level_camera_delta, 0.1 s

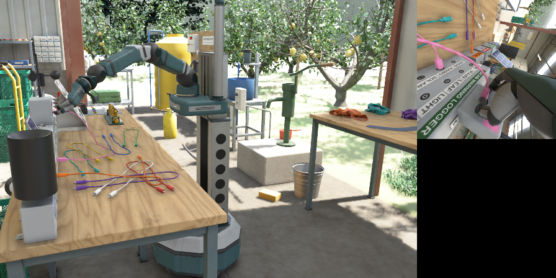R -579 262 1377, -82 51 -25, 35 11 -93, 5, tips 22 32 108, 18 60 108, 7 45 63. Base. Camera 482, 0 25 97, 100 -1 0

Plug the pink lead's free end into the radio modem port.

R498500498504499499495t499530477i507471476m500500500 B500500500
